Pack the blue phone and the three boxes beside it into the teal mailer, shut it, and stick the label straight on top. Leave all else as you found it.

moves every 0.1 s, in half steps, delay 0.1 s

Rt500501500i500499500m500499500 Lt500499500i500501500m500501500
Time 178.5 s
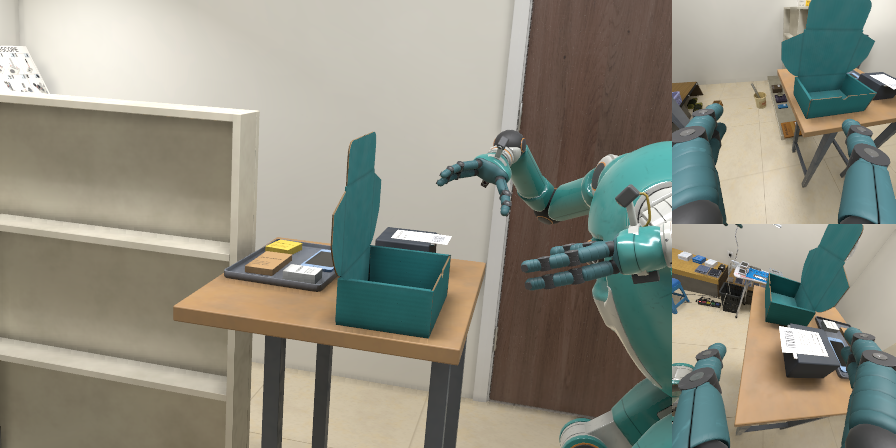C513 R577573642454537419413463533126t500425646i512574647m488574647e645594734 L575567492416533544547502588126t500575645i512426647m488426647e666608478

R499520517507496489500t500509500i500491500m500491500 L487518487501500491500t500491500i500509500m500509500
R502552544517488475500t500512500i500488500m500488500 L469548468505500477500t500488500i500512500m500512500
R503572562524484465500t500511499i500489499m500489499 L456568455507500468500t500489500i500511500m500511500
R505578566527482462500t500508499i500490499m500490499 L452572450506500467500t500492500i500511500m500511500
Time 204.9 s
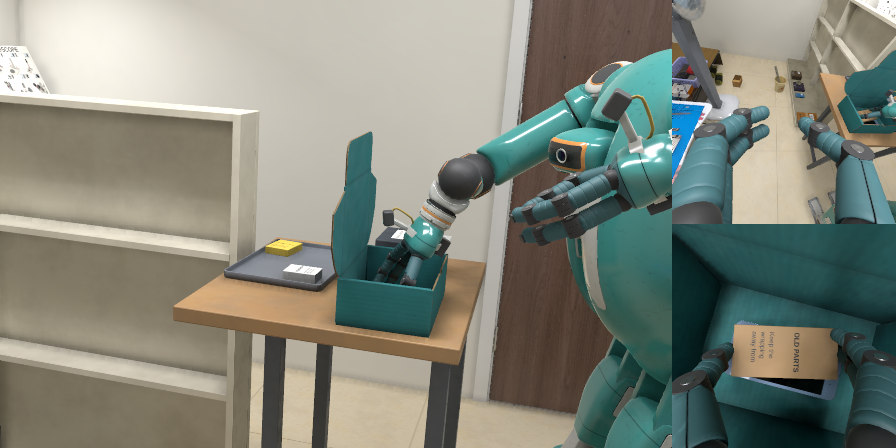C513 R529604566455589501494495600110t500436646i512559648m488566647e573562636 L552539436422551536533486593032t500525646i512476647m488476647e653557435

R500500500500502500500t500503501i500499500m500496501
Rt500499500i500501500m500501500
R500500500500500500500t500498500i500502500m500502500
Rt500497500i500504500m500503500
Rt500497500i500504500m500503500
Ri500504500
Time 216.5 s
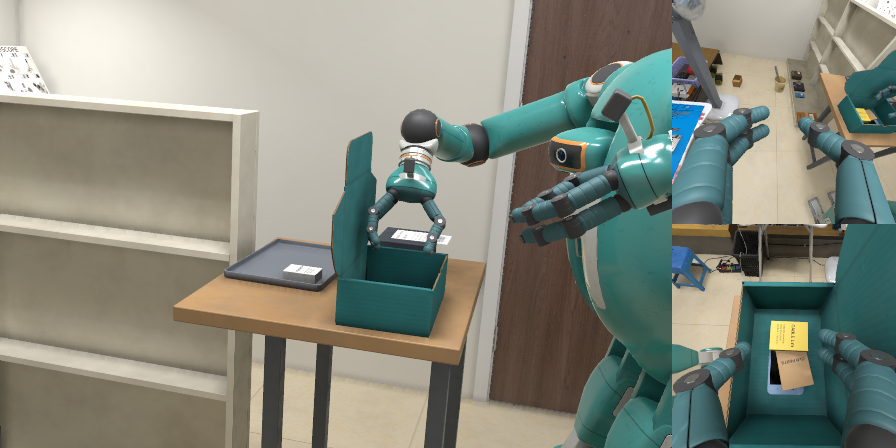C513 R536581571487580441402498520074t500454646i512545647m488546647e582549672 L552539436422551536533485593032t500525646i512476647m488476647e653557435

R548498596492506494500
R548498596491506492500
R547498598493506492500
R542498598494506494500
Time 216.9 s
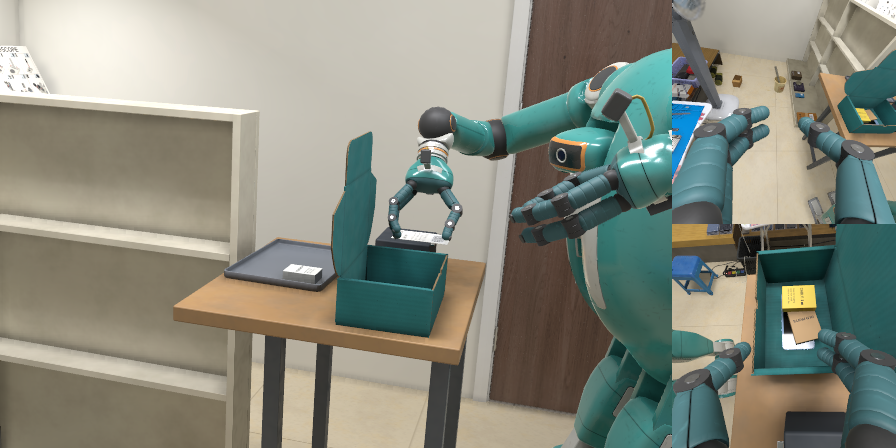C513 R547580592488577437403504524074t500454646i512545647m488546647e601545690 L552539436422551536533485593032t500525646i512476647m488476647e653557435

R532498599494506496500e587452562
R502498596496506495500
R465500587
R429500567
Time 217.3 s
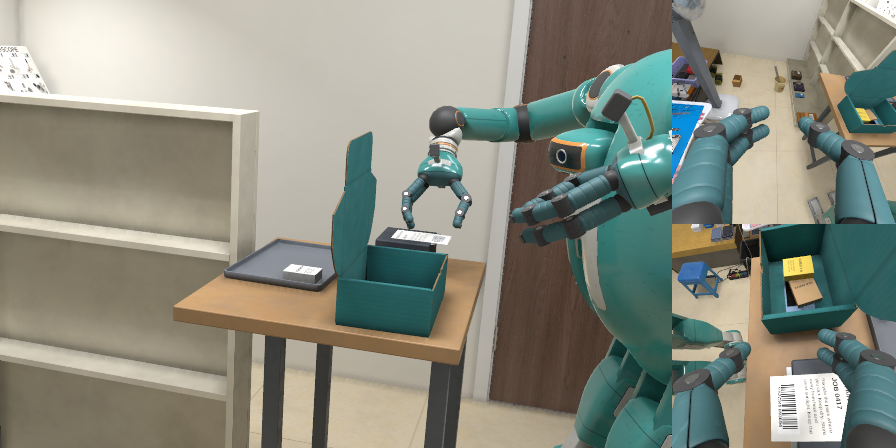C513 R552580610487575435404508528074t500454646i512545647m488546647e614538699 L552540436422551536533485593032t500525646i512476647m488476647e653557435

R409504544503500501500
R398504529505498503500
R394504524
R396502523503498503500
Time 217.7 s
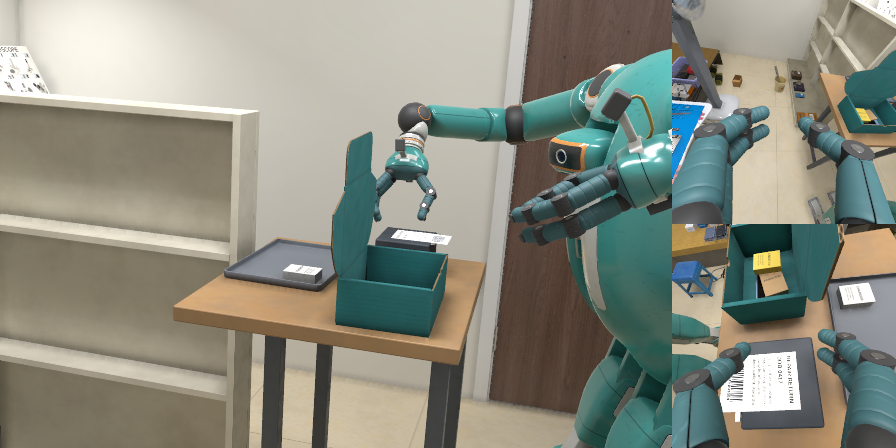C513 R531581622488576436404508527074t500454646i512545647m488546647e602541693 L552539436422551536533486593032t500525646i512476647m488476647e653557435

R396504523506500504500
R395504519506500504500
R396508511506498504500
R405516485508498506500
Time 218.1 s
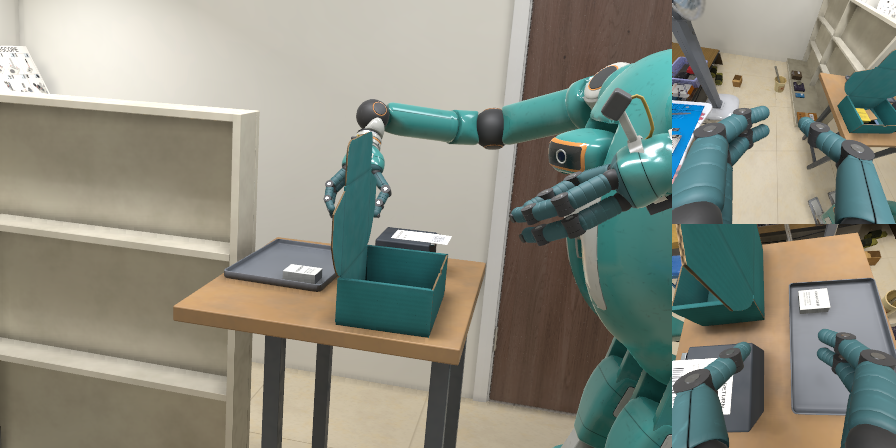C513 R511581627487577437404505526074t500454646i512545647m488546647e590541684 L552539436422551536533486593032t500525646i512476647m488476647e653557435

R414524456511496507500
R437532430513496508500
R456536411514496510500
R470536402512496511500e468504441
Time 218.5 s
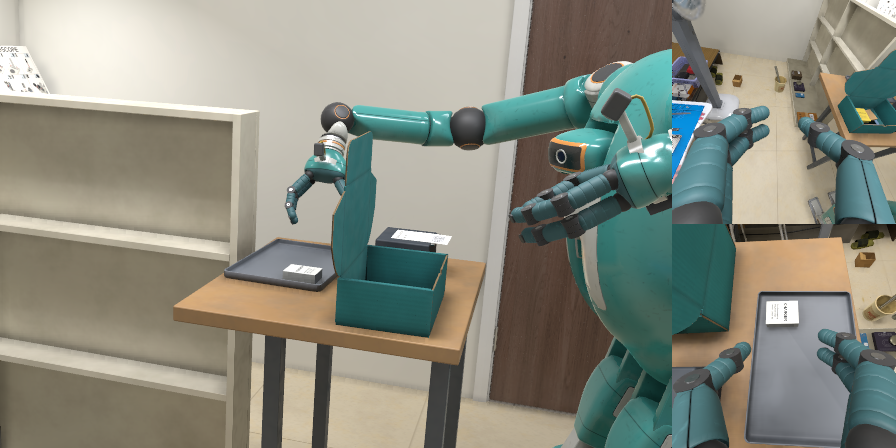C513 R493586619486580442403500523074t500454646i512545647m488546647e574541668 L552539436422551536533486593032t500525646i512476647m488476647e653557435

R477532409511496509500
R488520443506498506500
hold
R500502500
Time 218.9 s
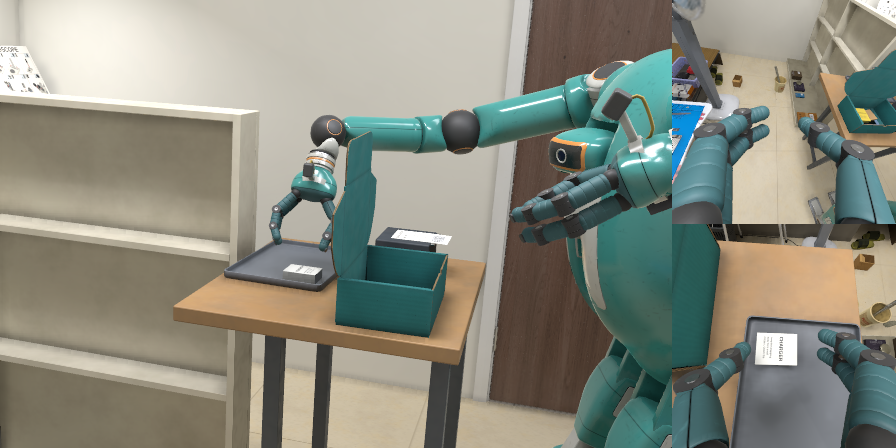C513 R488593601483583447402492519074t500454646i512545647m488546647e569542656 L552540436422551536533486593032t500525646i512476647m488476647e653557435

hold
R502506499t500502500i500498500m500497500
R508530498t500503500i500497500
R515554495500498500500t500502500i500498500
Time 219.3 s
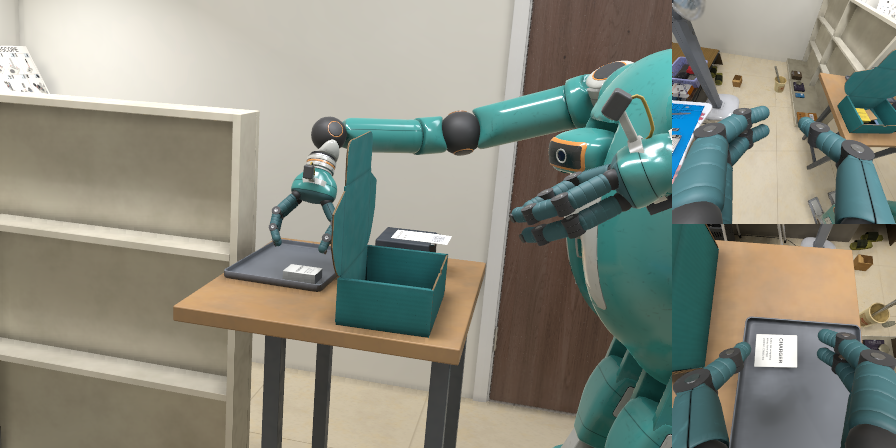C513 R488594601482583447402491520072t500455646i512544647m488544647e569543656 L552539436422551536533486593032t500525646i512476647m488476647e653557435

R513554494t500503500i500497500m500497500
R504540494t500501500i500499500m500499500
R499526498t500499500
R499518498t500499500i500501500m500501500
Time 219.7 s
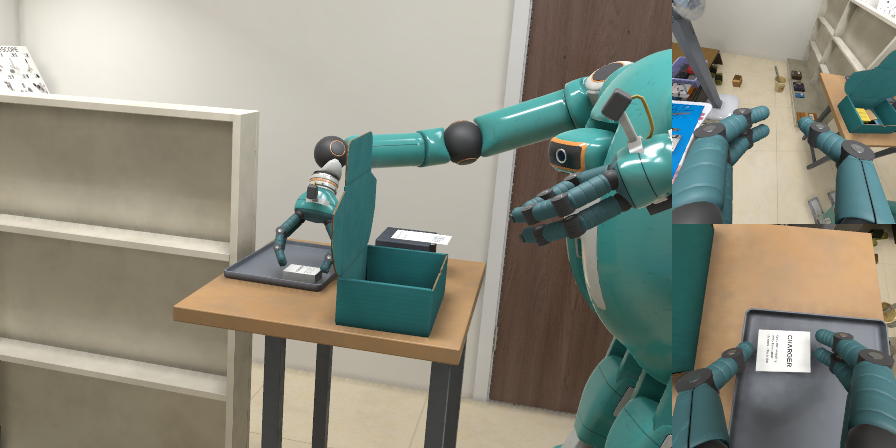C513 R490604600483583447402492519068t500457646i512542647m488542647e570548654 L552539436422551536533486593032t500525646i512476647m488476647e653557435

R499508498
hold
hold
Rt500504500i500496500m500496500
Rt500512500i500488500m500488500
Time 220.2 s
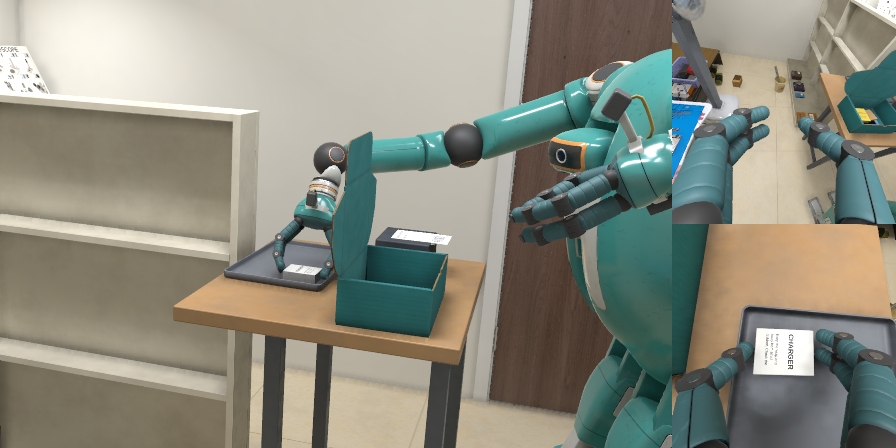C513 R490605599483583447402492519069t500457646i512543647m488543647e570548654 L552539436422551536533486593032t500525646i512476647m488476647e653557435

Rt500512500i500488500m500488500
Rt500501500i500500499m500499500
Rt500503499i500502500m500497499
Rt500507499i500500499m500494499
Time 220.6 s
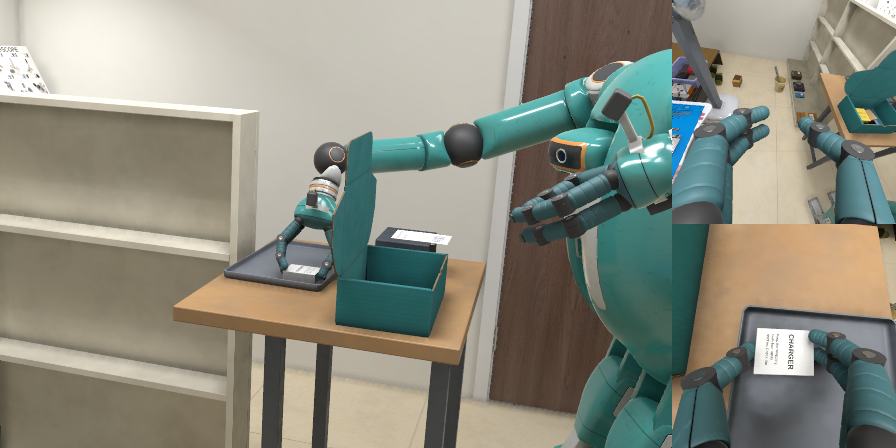C513 R490605599483583447402491519059t500461646i512535646m488539647e570548654 L552539436422551536533486593032t500525646i512476647m488476647e653557435

R499498503t500509498i500498500m500492499
R497486503i500497500
R495470504t500510499i500495500m500489499
R490450508t500509499
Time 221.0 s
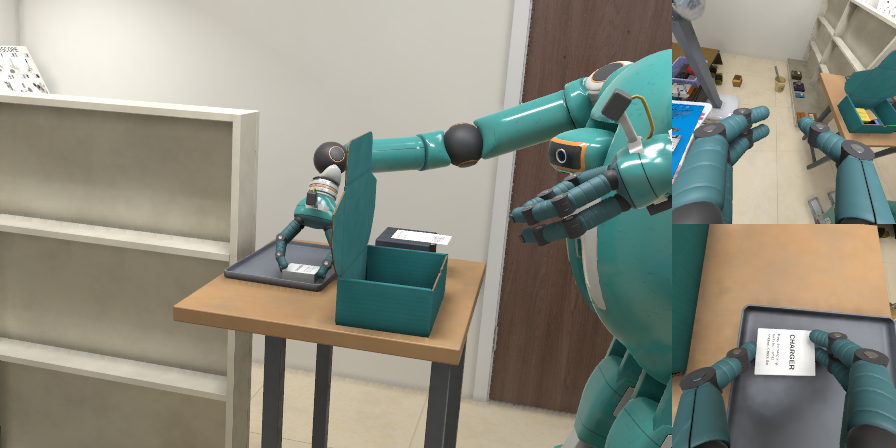C513 R490604600483583447402492519057t500463645i512536646m488539647e570547655 L552539436422551536533486593032t500525646i512476647m488476647e653557435

R487440511
R488456508
hold
R500500500
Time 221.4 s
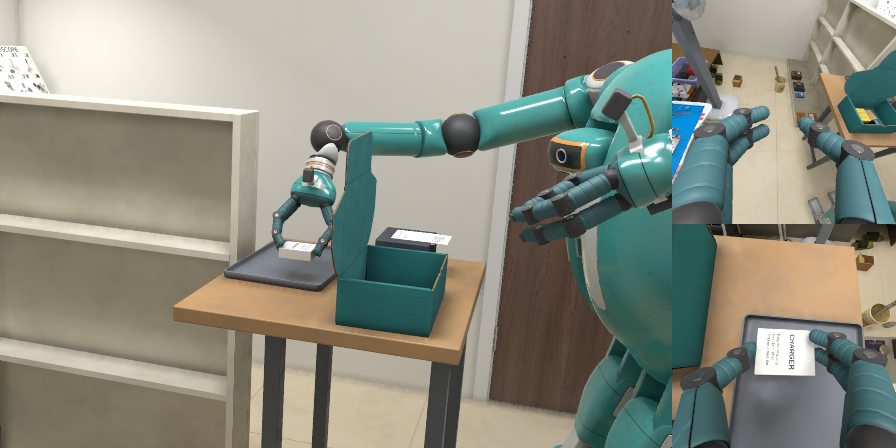C513 R487594602483583447402492519057t500463646i512535647m488539647e569543655 L552539436422551536533486593032t500525646i512476647m488476647e653557435

hold
R502496508
R511482541501502497500
R521466577503502495500
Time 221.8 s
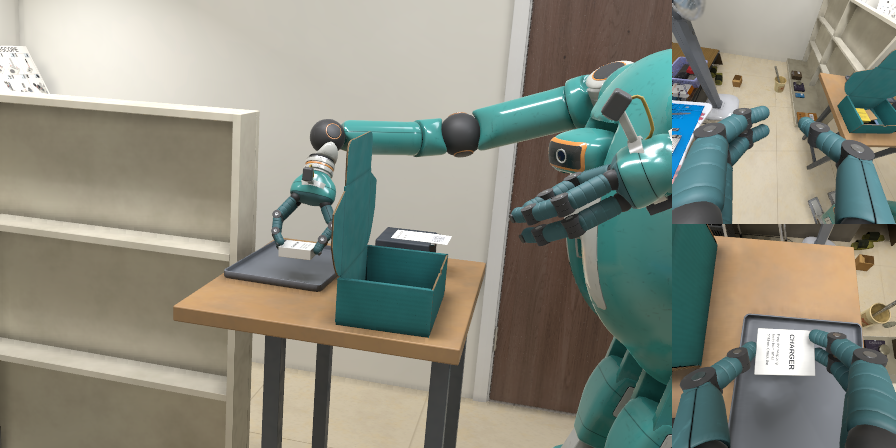C513 R488594602483583447402492519057t500463646i512535647m488539647e569543656 L552539436422551536533486593032t500525646i512476647m488476647e653557435

R530458593502504493500e529474569
R542460589502504493500e536476572
R563468566502502493500e550486576
R586474537501502496500e563494578
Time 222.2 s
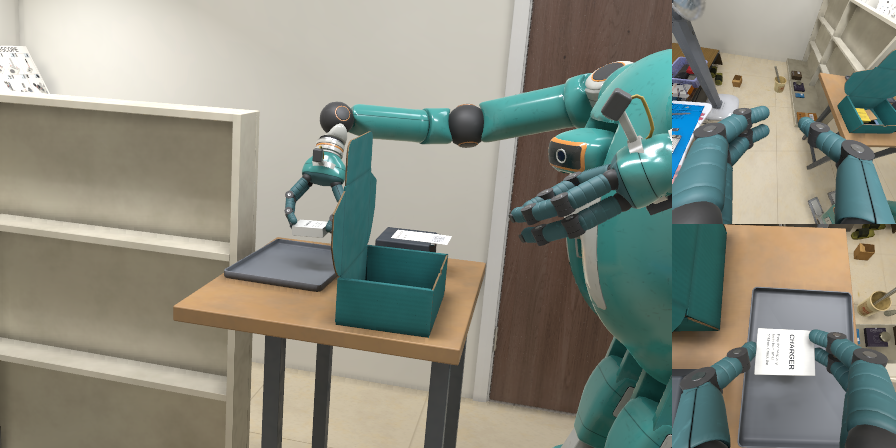C513 R496585622485585449403496522057t500463646i512535647m488539647e578538673 L552539436422551536533486593032t500525646i512476647m488476647e653557435

R602484509501502496500e568498573
R605490487e566496561
R605498474501500496500
R605494472
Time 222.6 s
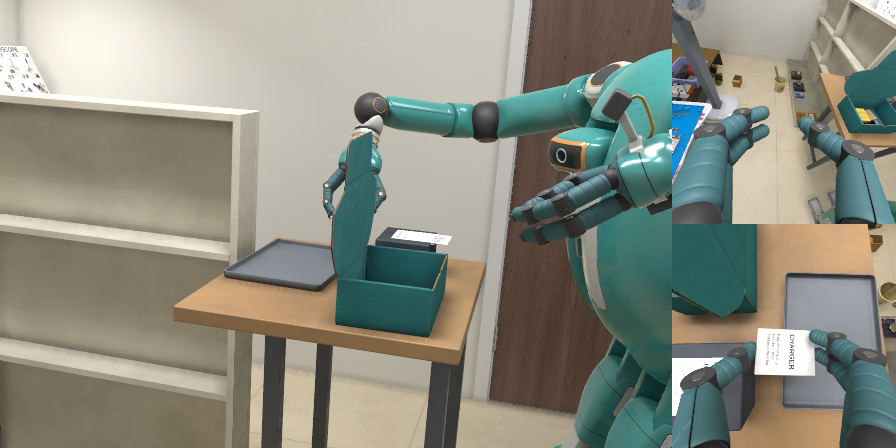C513 R517582622486586450403498523057t500463646i512535647m488539647e593537687 L552539436422551536533486593032t500525646i512476647m488476647e653557435

R603496469499500496500
R599496462
R580500441499498498500
R553500418498496501500
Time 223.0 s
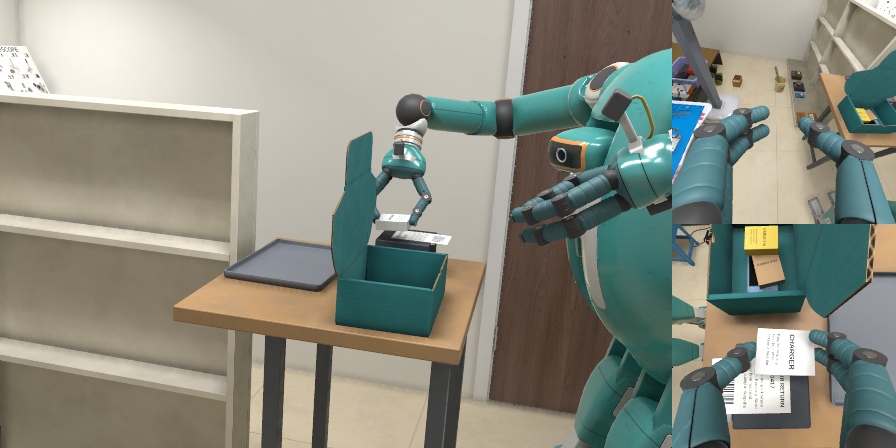C513 R537581616487586451403499524057t500463646i512535647m488539647e601536693 L552539436422551536533486593032t500525646i512476647m488476647e653557435

R517502402499494503500
R486504397499492504500
R469504397497492505500
R463506399497494505500
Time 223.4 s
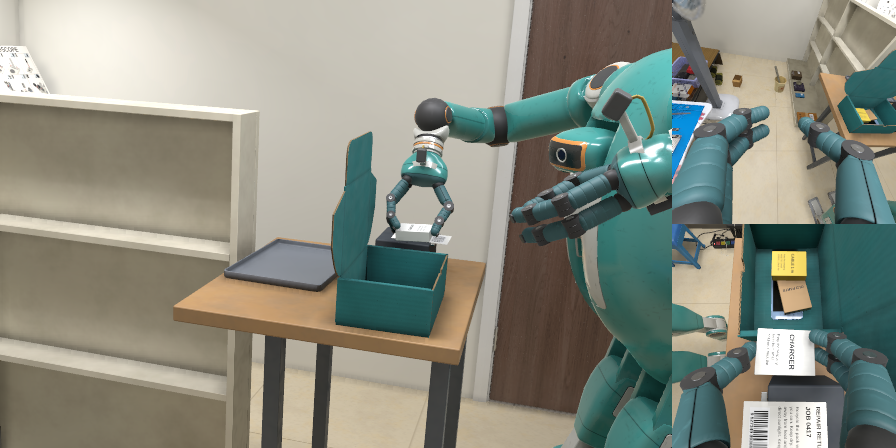C513 R542582597487585450402497520057t500463646i512535647m488539647e593541686 L552539436422551536533486593032t500525646i512476647m488476647e653557435

R464516402497494505500
R467532412497494505500
R477562442498496507500
R489584472498496507500
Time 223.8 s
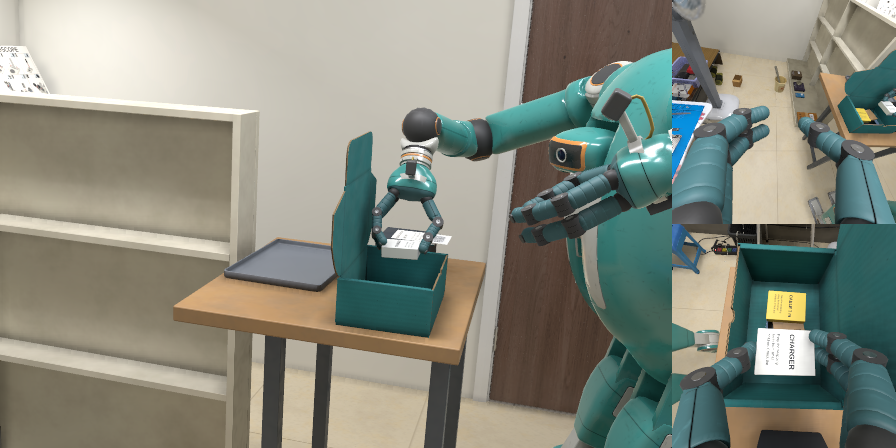C513 R533587574487584447401494515057t500463646i512535647m488539647e579550667 L552539436422551536533486593032t500525646i512476647m488476647e653557435

R499572492
R500540500
R501516502
hold
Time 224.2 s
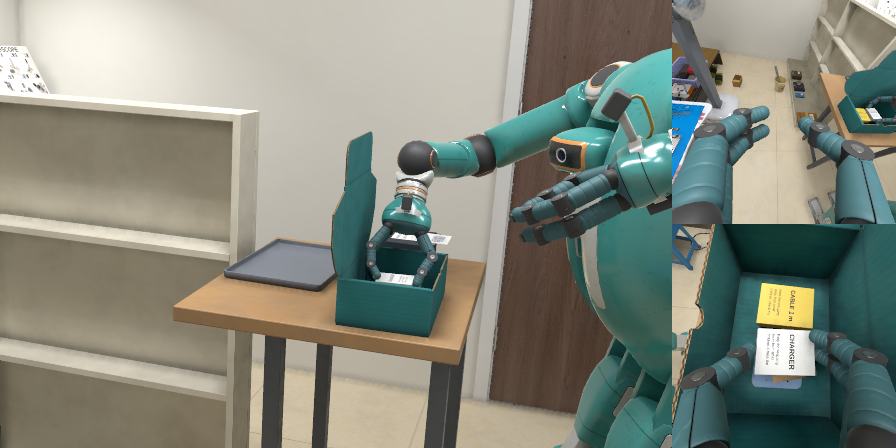C513 R533600572486583446401492513057t500463646i512535647m488539647e582555666 L552539436422551536533486593032t500525646i512476647m488476647e653557435

hold
hold
Rt500505500i500498500m500495500
Rt500499500i500500501m500499500
Rt500499500i500502500m500501500
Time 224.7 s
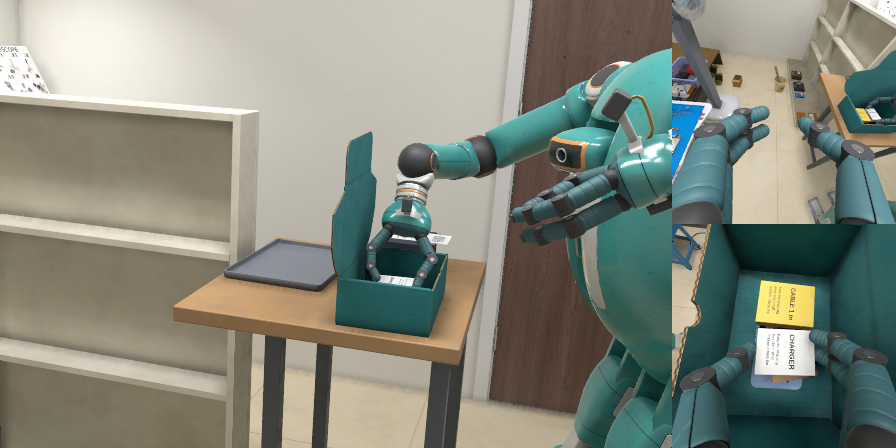C513 R533600572485583446401491514058t500463646i512535647m488539647e582555666 L552539436422551536533486593032t500525646i512476647m488476647e653557435

Rt500497500i500503500m500503500
Rt500497500i500505500m500504500
Rt500497500i500504500
Ri500504500m500501500
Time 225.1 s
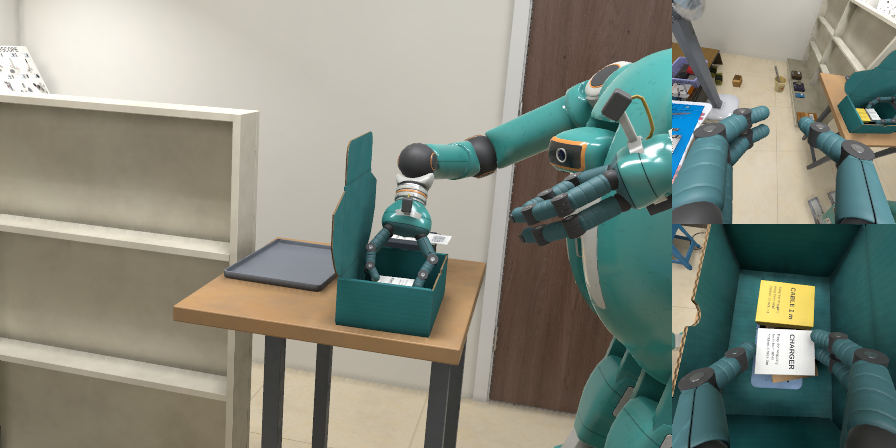C513 R533600572485583446401492514064t500459646i512539647m488543647e582555666 L552539436422551536533486593032t500525646i512476647m488476647e653557435

Rm500498500
R501476502t500499500e492482507
R500432506
R502402514498500501500
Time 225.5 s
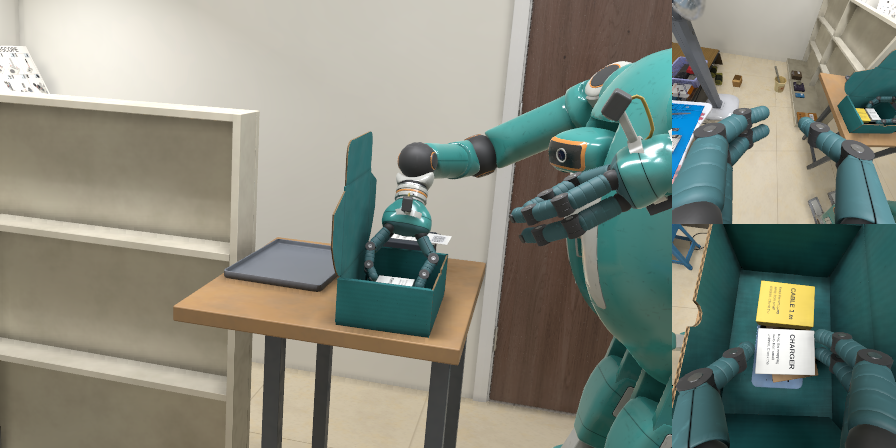C513 R533596573485583447401491514067t500458646i512541647m488542647e580551667 L552539436422551536533486593032t500525646i512476647m488476647e653557435

R506396523494500500500
R508402537487502500500
R508406550481502500500
R509412560475502500500
